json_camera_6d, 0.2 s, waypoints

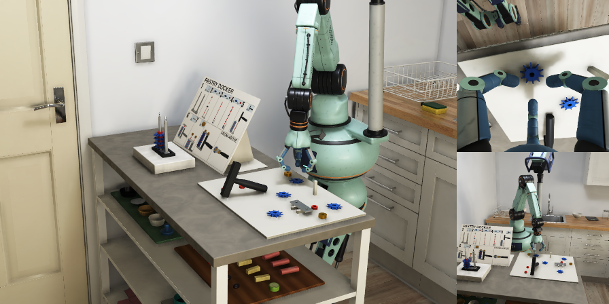R 234 61 2239, -1 94 34, -21 33 -92, 47, tips 0 -32 132, 27 16 132, -27 16 132. Base. Camera 1717, 1 -94 -33
{"arm": {"position": [0.234, 0.061, 2.239], "rotation": [0.979, 0.078, -0.190, -0.205, 0.332, -0.921], "gripper": 0.047, "thumb": [0.000, -0.032, 0.132], "index": [0.027, 0.016, 0.132], "middle": [-0.027, 0.016, 0.132]}, "base": [0.000, 0.000, 0.000]}

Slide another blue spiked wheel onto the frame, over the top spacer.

{"arm": {"position": [0.234, 0.080, 2.246], "rotation": [0.979, 0.079, -0.189, -0.205, 0.326, -0.923], "gripper": 0.048, "thumb": [0.000, -0.032, 0.133], "index": [0.028, 0.016, 0.132], "middle": [-0.028, 0.016, 0.132]}, "base": [0.000, 0.000, 0.000]}
